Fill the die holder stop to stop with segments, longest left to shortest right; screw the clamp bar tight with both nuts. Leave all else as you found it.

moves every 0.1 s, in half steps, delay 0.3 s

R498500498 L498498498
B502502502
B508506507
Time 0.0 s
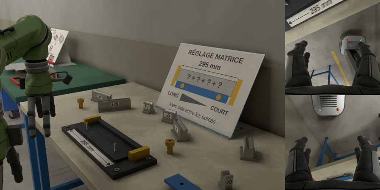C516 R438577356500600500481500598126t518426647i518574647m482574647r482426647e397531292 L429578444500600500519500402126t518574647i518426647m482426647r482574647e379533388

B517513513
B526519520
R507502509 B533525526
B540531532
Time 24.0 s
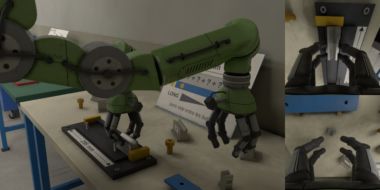C516 R553580410500600500444500583041t518471646i518528647m482528647r482472647e480526385 L485595454500600499417499444020t518518645i518482645m482483645r482518645e408537458

R494498517500492500500t500499500i500502500m500502500r500498500 L500500496t500489496i500517493m500516494r500483493
R488500539500480500500 Lt500501500i500501500m500501500r500499500
R479500564500468500500i500501500m500501500r500499500 L500498496i500499500m500499500r500501500
R475500586500460500500 L500494496t500501500i500499500m500499500r500501500
R471500602500452500500e504488535 L498480496t500501500i500498500m500498500r500501500e502500500
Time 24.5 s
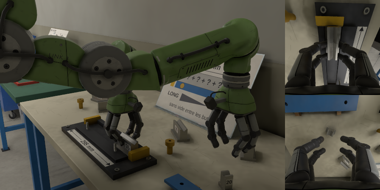C516 R553580411500600500443500582042t518471646i518529647m482529647r482471647e480526386 L485595454500600499417499444020t518518645i518482645m482482645r482518645e408537458

R466502611502448500500e504492523 L498460500t500499500i500501500m500501500r500499500e502488500
R464500617502446500500e507488545 L495442508t500506500i500494500m500494500r500506500e502490500
R463500619502444500500 L492438521500502500500t500507500i500492500m500493500r500507500
R464500617502444500500 L486454553500510502500m500492501
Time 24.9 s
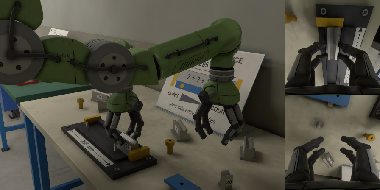C516 R548580428500600499422500562044t518470646i518530647m482530647r482470647e481525392 L486594454500600499417499444025t518521646i518480646m482480646r482521646e409537458

R466498617502444498500e507496531 L481474583500516502500t500504501r500504501e491482509
R466500613502446500500e511484564 L475490602502518500500
R469502607502452500500e513476566 L472496610502518500500
R472510594502462500500 L474498612502520500500i500499501m500499500
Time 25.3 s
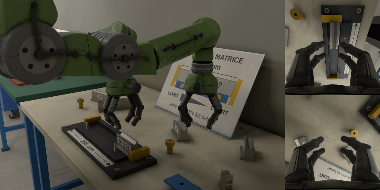C516 R541581453500600499404500526044t518470646i518530647m482530647r482470647e483523403 L484582459500600499415500447038t518527646i518473646m482474646r482527646e408534458

R476520574502474500500 L474498612502520500500
R483526550 L474498610502520500500
R489524531502496498500 L474498610502520500500
R495514514 L474498610504520500500
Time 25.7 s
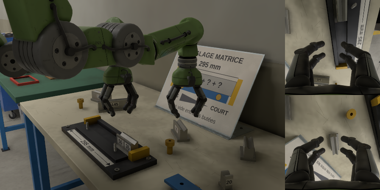C516 R534582476500600499400500492044t518470646i518530647m482530647r482470647e486519416 L480581482501600498409500459041t518529647i518472646m482472646r482529647e407534461

L476496610504520500500
L476496610504520500500
R500498498502500500500 L475498608504520500500
L477498600502518500500
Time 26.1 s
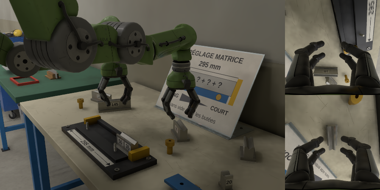C516 R532587484500600499401500485044t518470646i518530647m482530647r482470647e486519422 L474581506501600498404500473042t518529647i518471647m482471646r482529647e410535466

L481498586502514500500
L485496563504510500500
L490496539504508500500
L496496518
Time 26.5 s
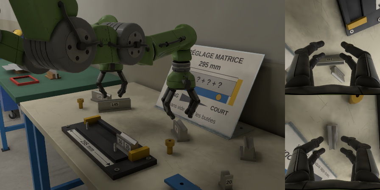C516 R532587484500600500401500485044t518470646i518530647m482530647r482470647e486519422 L469580529500600499401500487042t518529647i518471647m482471646r482529647e416535476

hold
hold
hold
hold
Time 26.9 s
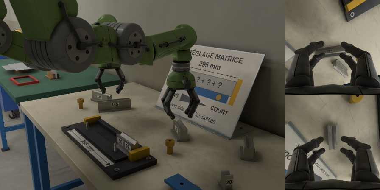C516 R532587484500600500401500485044t518470646i518530647m482530647r482470647e486519422 L467580539500600500400500493042t518529647i518471647m482471646r482529647e418535482

hold
R500498496
L500498496
hold
hold
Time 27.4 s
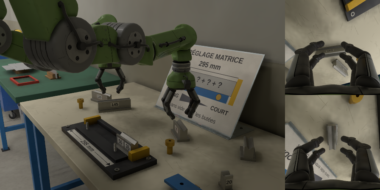C516 R532587484500600500401500485044t518470646i518530647m482530647r482470647e486519422 L467580539500600500400500493042t518529647i518471647m482471646r482529647e418535481

hold
R500518498i500499500m500499500r500501500
R500536498t500505499i500491498m500491498r500509498
R500542498t500502500i500498500m500498500r500503500
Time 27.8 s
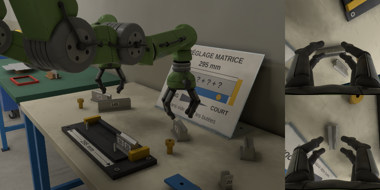C516 R532587484500600500401500485044t518470646i518530647m482530647r482470647e486519422 L468580539500600500400500493042t518529647i518471647m482471646r482529647e418535481

R500536498t500503500i500495499m500495499r500505499
R498532498t500511498i500485496m500485496r500515496
R498526498t500504500i500496500m500496500r500504500
R498514498t500507500i500494501m500494501r500506501
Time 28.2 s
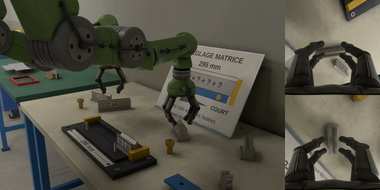C516 R532594484500600500401500485037t518473646i518525646m482525646r482475646e487521422 L468580539500600500400500493042t518529647i518471647m482471646r482529647e418535481

Rt500499501i500501501m500501501r500499501
Rt500509497i500487495m500487495r500514495
Rt500517493i500474488m500474488r500526488
R500494498t500522490i500469484m500468484r500532484
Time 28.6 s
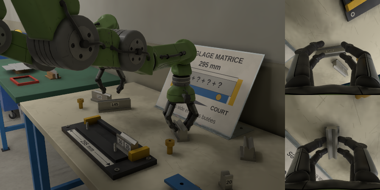C516 R532599484500600500401500485024t518479646i518520646m482520646r482480646e487523423 L467580539500600500400500493042t518529647i518471647m482471646r482529647e418535481

R500474498m500470485
R498448498
R498420498
R488408495500496500500
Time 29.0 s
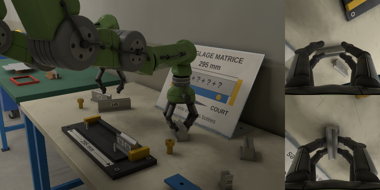C516 R532599484500600500401500485020t518481645i518517645m482517645r482482645e487523423 L468580539500600500400500493042t518529647i518471647m482471646r482529647e418535481

R459422490500490500500
R427446482500484500500
R406474474500480500500e446508460
R396484473500476500500e442508456 Le506508505
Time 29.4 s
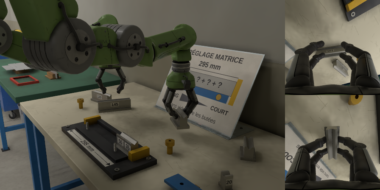C516 R531585484500600500401500484020t518482645i518517645m482517645r482482645e485520421 L468580539500600500400500493042t518529647i518471647m482471646r482529647e418535481

R392492471500476502500e442512454
R392494471500476502500e446510454 Le504508502
R392492473500476502500
R392492473500476500500e454514455
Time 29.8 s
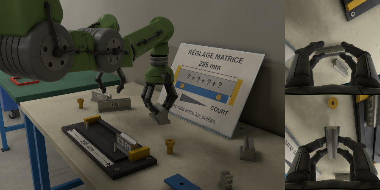C516 R511581478501600500405501469020t518482645i518517645m482517645r482482645e474522412 L468580539500600500400500492042t518529647i518471647m482471646r482529647e418535481

R398492473500476500500e462526460 Le502500502
R406492474500478502500e470522465
R428492480500484502500
R451492487500490502500
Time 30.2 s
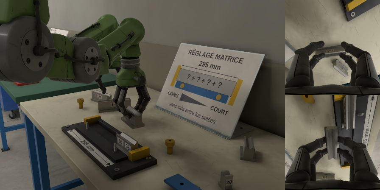C516 R488581473501600500412501453020t518482645i518517645m482517645r482482645e463525401 L468580539500600500400500493042t518529647i518471647m482471646r482529647e418536482

R477492494500494502500
R492492497
hold
hold
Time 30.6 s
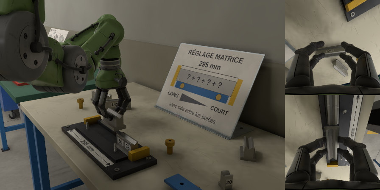C516 R475581469500600500417500444020t518482645i518517645m482518645r482482645e458528394 L467580539500600500400500493042t518529647i518471647m482471646r482529647e418536482

R496508498502500498500
R494524497502502496500
R496532496502502496500
R498530498
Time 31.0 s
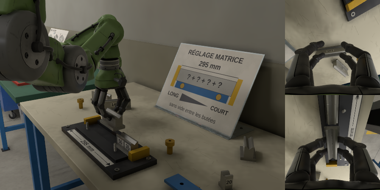C516 R475581469500600500417500444020t518482645i518517645m482517645r482482645e457528394 L468580539500600500400500493042t518529647i518471647m482471646r482529647e418536482

R498524498
R498520498
R500516498
R500514496
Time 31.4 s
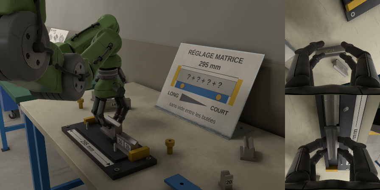C516 R474589469502600501417502444020t518482645i518517645m482517645r482482645e457532393 L468580539500600500400500493042t518529647i518471647m482471646r482529647e418536482

R501508494
R501504494
R503500492
R503498490
